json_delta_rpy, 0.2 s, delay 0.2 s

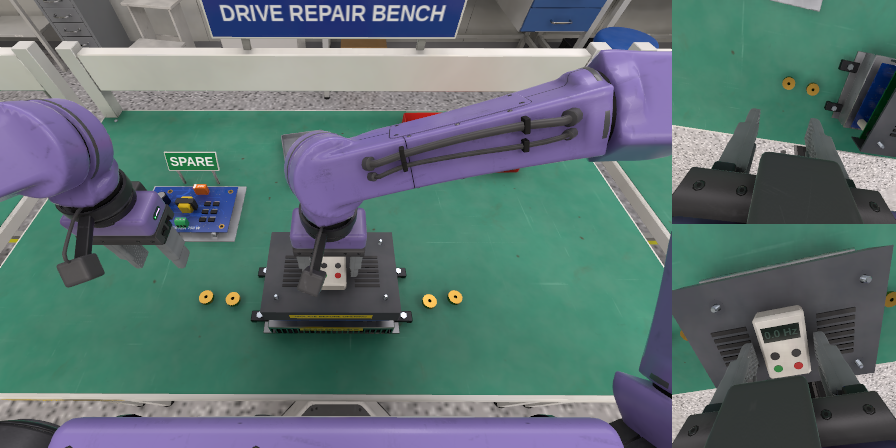R 340 9 137, 0 0 -100, -1 -100 0, 64. L 335 260 178, 0 0 -100, 0 -100 0, 52. Base. Head 0 56. Camera 122 0 572, 57 0 -82, 0 -100 0

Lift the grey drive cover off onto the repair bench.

{"right": {"grip": 0.25}}
